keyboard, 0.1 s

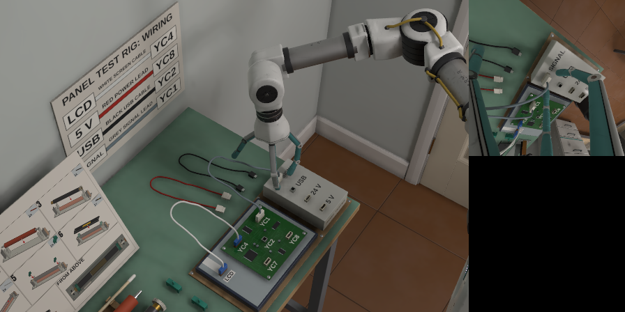R 114 1367 1045, 15 98 -13, 81 -19 -55, 115, tips 0 -132 181, 27 14 199, -27 14 200. Base. Camera 1437, 0 78 63, 100 0 0

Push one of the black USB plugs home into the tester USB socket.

> r3 x1
